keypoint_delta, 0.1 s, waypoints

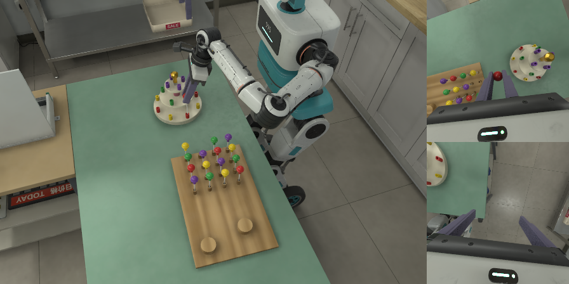R -131 916 1494, 0 100 0, -29 0 96, 128. L -99 917 924, -32 95 -3, -13 -1 99, 25. Base. Camera 1148, 0 79 62, 100 0 0

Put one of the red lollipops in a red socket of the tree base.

R500500500499499499499500499 L460458579513500514494501525
